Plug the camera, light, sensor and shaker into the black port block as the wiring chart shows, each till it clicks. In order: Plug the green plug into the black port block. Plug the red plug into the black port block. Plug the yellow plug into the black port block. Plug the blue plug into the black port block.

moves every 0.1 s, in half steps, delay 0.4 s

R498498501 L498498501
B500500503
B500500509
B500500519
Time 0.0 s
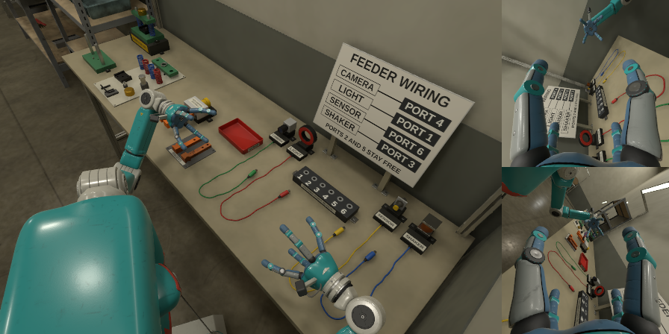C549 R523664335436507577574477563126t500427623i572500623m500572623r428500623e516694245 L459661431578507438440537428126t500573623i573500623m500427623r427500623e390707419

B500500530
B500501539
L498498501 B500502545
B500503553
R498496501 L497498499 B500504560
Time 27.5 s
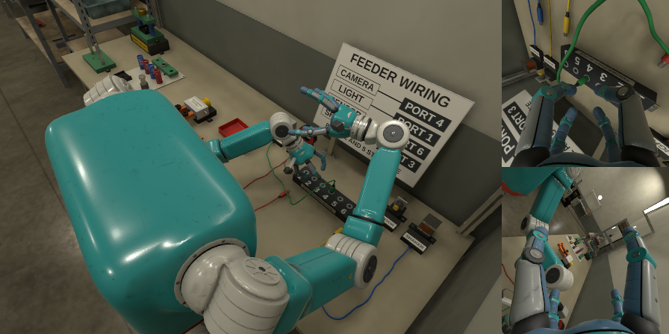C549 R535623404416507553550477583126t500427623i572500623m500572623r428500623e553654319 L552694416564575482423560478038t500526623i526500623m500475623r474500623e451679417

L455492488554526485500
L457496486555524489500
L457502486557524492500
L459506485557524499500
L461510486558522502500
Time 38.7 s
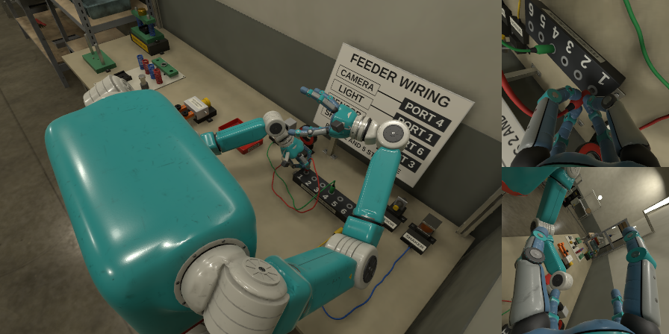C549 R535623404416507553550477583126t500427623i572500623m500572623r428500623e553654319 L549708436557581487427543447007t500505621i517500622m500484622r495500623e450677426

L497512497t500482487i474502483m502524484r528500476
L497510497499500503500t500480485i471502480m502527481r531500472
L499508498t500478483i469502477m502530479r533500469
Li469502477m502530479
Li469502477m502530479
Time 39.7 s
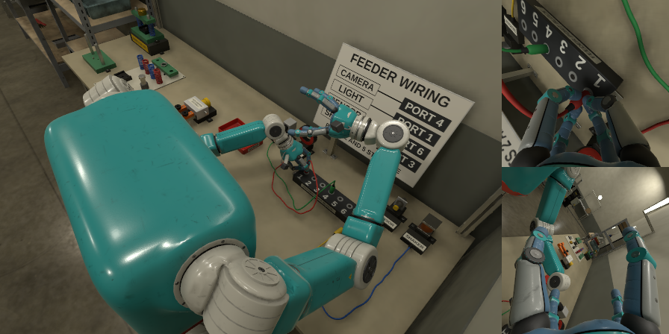C549 R535623404416507553550477583126t500427623i572500623m500572623r428500623e552654319 L549711436557581487427543447005t500503621i516500621m500485621r495500623e449677425

L497528497i469502478m502530479
L497526497498500505500t500480484i469502478m502530479
Lm500531478
hold
L497514497499500504500
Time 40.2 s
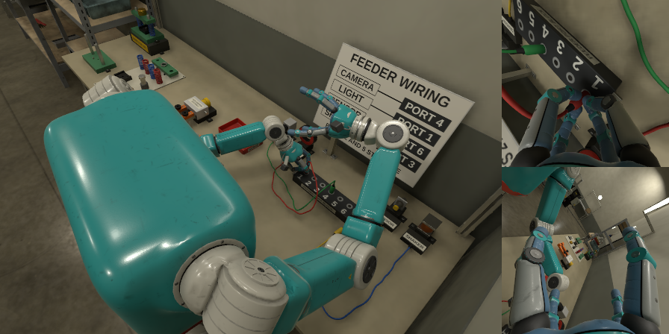C549 R535623404416507553550477583126t500427623i572500623m500572623r428500623e552654319 L549713436557581487427543447005t500503621i516500621m500484621r495500623e449677425

L497504497501500502500
L499496498
L499492498500500500500i470500478
hold
L499496498t500482486i472500481m500528480r531500472
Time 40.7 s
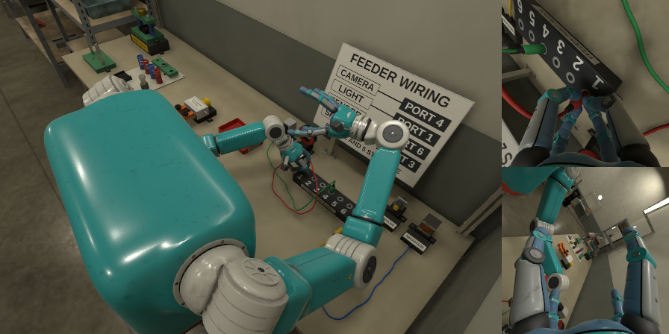C549 R535623404416507553550477583126t500427623i572500623m500572623r428500623e552654319 L549713436557581487427543447005t500503621i516500621m500485621r495500623e449677425

Lt500480484i470500478m500531477r533500469
Lt500482486i472500481m500528480r531500472
Lt500486490i478500487m500522486r526500480
Lt500484488i475500484m500525483r529500476
Rt500504500i496500500m500496500r504500500 Lt500486491i479500488m500521487r524500482
R497498499502500499500t500512500i488500500m500488500r512500500 Lt500495497i492500497m500508497r509500495
R497498499504500499500 Lt500501500i501500500m500499500r499500500
R499496498503500497500t500510499i490500499m500490499r510500499 Lt500502500i502500500m500498500r498500500
R499496498503500497500t500507499i490500499m500490499r510500499 L499498498t500502499i503500499m500498499r498500499
R499498498505500496500t500506500i489500500m500489500r511500500 Lt500503499i503500499m500497499r497500499
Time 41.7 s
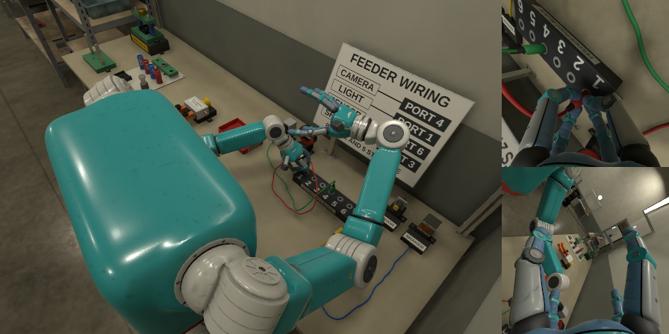C549 R535623404416507553550477583126t500428623i572500623m500572623r428500623e553654319 L549713436557581487427543447006t500504621i517500621m500484621r495500623e449677425

R497498499506500498500t500505500i488500500m500488500r512500500 Lt500515501i514500501m500487501r484500500
R497498499504500499500t500505500i487500500m500487500r513500500 Lt500524502i524500501m500475501r476500500
R497498499503500497500t500507500i488500500m500488500r512500500 Lt500523502i519500501r478500500
Rt500508500i488500500m500488500r512500500 L496496499i509500501m500489501r485500500
R499496498t500509500i488500500m500488500r512500500 L494496500t500511501i499500500m500501500
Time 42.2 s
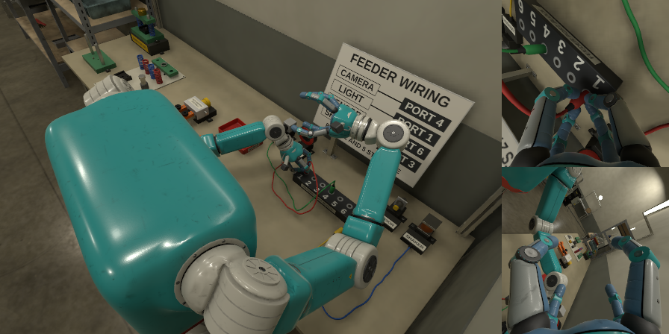C549 R535623404416508553550473582097t500444623i554500623m500554623r446500623e552654319 L549713436557581487427543447013t500508621i520500621m500481622r491500623e449677425

Rt500509500i488500500m500488500r512500500 L490494501t500510501i495500500m500506500
Rt500512500i489500500m500489500r511500500 L488488502t500509501i495500500
R497498499t500512500i495500500m500495500r505500500 L484478504t500507501
Rt500512500i496500500m500496500r504500500 L480464503t500502500m500502500
Rt500502500i495500499m500495499r505500499 L468448505499502496500t500498500
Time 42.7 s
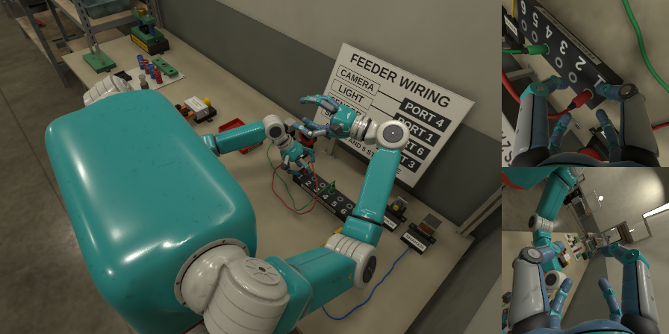C549 R535623404416508553549470582069t500454623i537500623m500537623r463500623e552654319 L549712436558581487427543447056t500530622i539500623m500460623r467500623e449677425

Rt500509496i482500493m500482493r518500493 L454434508497506492500t500496500
Rt500503500i499500500m500499500r501500500 L442428510493510487500
Rt500510497i490500496m500490496r510500496 L436426510491512482500
Rt500499502i508500503m500508503r492500503 L429430509491512480500
Rt500500501 L422438507490514478500e435514502
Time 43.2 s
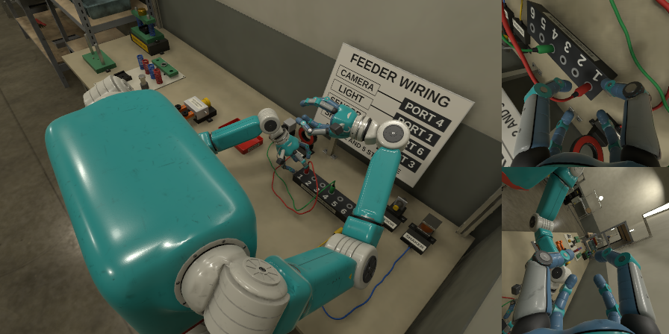C549 R535623404416508553549470582043t500470623i526500623m500526623r474500623e552654319 L544704437558580486427544447059t500538623i534500623m500465623r466500623e445679427

Ri508500503m500508503r492500503 L423452504490514478500
L429464502491514480500
L443476501493510486500
L460486502494506489500
L481492500
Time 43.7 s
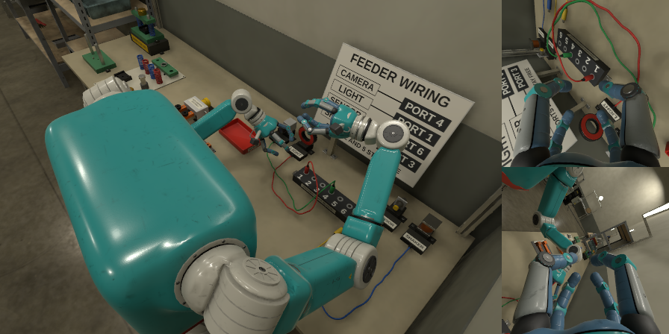C549 R535623404416508553549470582034t500475622i522500622m500522622r478500622e552654319 L526685439568568474430552452056t500535623i534500623m500466623r466500623e429682430

L494496500499502498500
hold
hold
L499498498
hold
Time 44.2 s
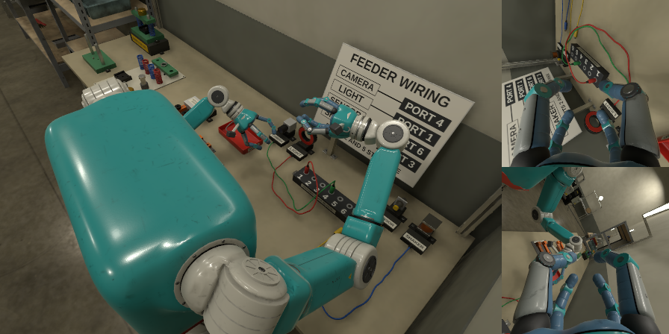C549 R535623404416508553549470582038t500474623i525500623m500525623r475500623e552654319 L513679440574557465433558454056t500535623i534500623m500466623r466500623e417683429

R497496499
R497494497
hold
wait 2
R500500500
R501508502501500497500
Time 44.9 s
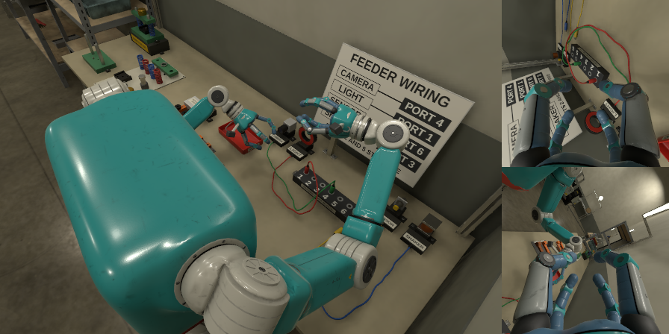C549 R535623404416508553549470582038t500474623i525500623m500525623r475500623e552654319 L513679440574557465433558454056t500535623i534500623m500466623r466500623e417683429

R499520504501504491500
R500536506502508482500
R505552507502508476500
R506566506502510470500e493518486
R509580507503512461500e489524483
R513594506503510454500e490526478
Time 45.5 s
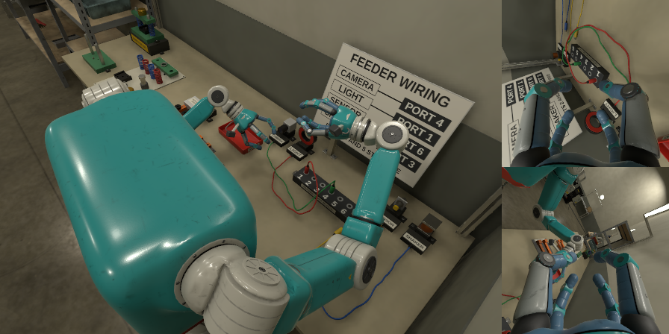C549 R535625405417510555549468581038t500474623i525500623m500525623r475500623e552655319 L513679440574557465433558454056t500535623i534500623m500466623r466500623e417683429

R519604500503510448500e488528472
R523612494502508442500e487530469
R527616486502502435500e486530467
R531618480498498430500e483530466
R533616473497496427500e480530462
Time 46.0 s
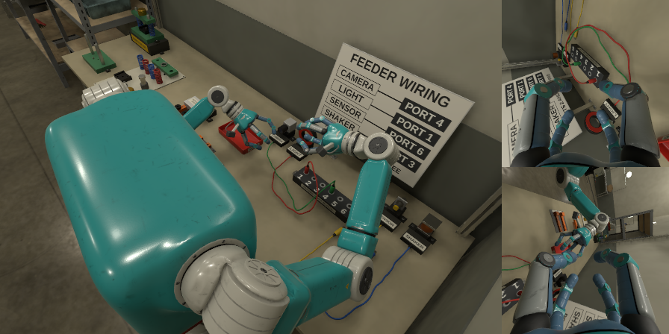C549 R538646407429533562543451576038t500474623i525500623m500525623r475500623e550660314 L513679440574557465433558454056t500535623i534500623m500466623r466500623e417683429

R534612464496490425500e479532459
R536604457494484424500e478532457
R534594454489480423500e474530458
R533580450487476422500e472528459
R530568449485474423500e472526457
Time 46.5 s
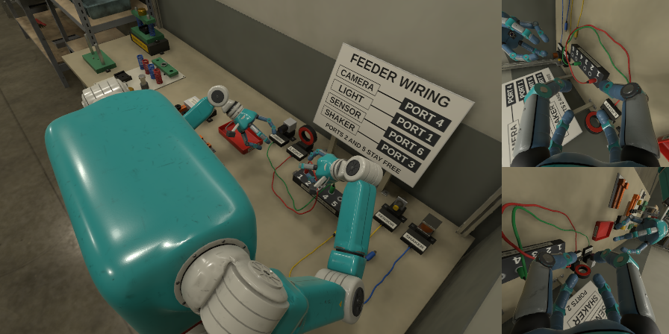C549 R548683402466570563501434575038t500474623i525500623m500525623r475500623e545670302 L513679440574557465433558454056t500535623i534500623m500466623r466500623e417683429

R526556448482472426500e472526457
R520542450481470430500e471522460
R515532452481470435500e471520460
R508522457480470439500e471518461
R503512461480472444500e471514466
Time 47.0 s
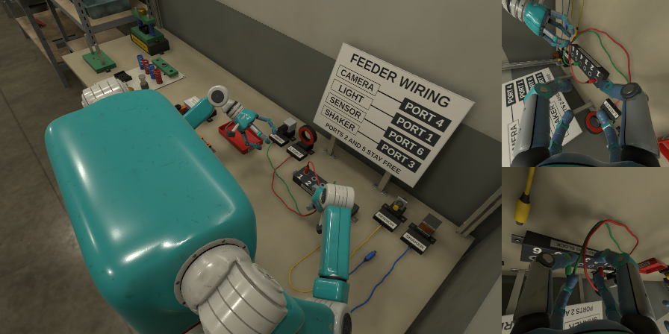C549 R557705390507585553448458574038t500474623i525500623m500525623r474500623e539676293 L513679440574557465433558454056t500535623i534500623m500466623r466500623e417683429

R500504466479474448500e473512467
R498500471482476456500e475510473
R495498474484480461500e478510474
R494494479486484467500e482506479
R492492484488486472500e485504482
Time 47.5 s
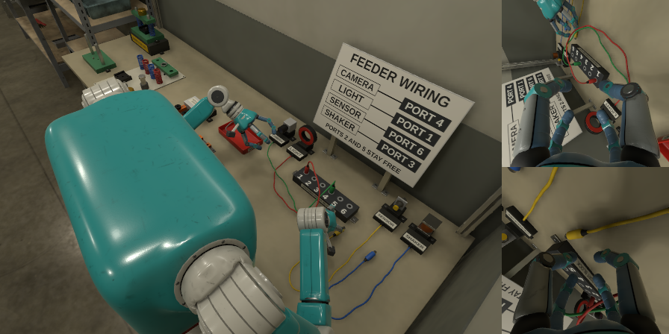C549 R562714377543578545418513556038t500474623i525500623m500526623r474500623e531682282 L513679440574557465433558454056t500535623i534500623m500466623r466500623e417683429

R493494487491490480500e487504488
R495496493495494487500e491502493
R497496497498496494500e496502495
hold
R500498500500500500500
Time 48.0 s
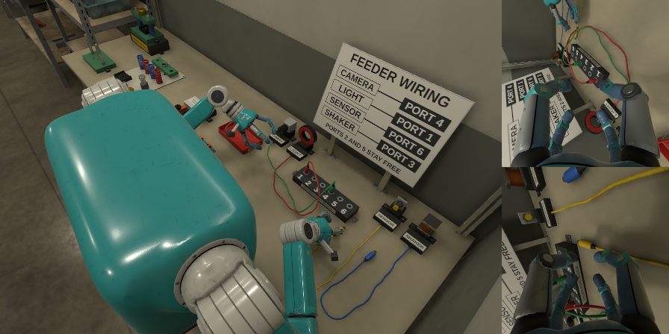C549 R561713371560566544420549535038t500474623i525500623m500526623r474500623e526684275 L513679440574557465433558454056t500535623i534500623m500466623r466500623e417683429

hold
hold
hold
R510500503
R522504507500502500500
R532508512
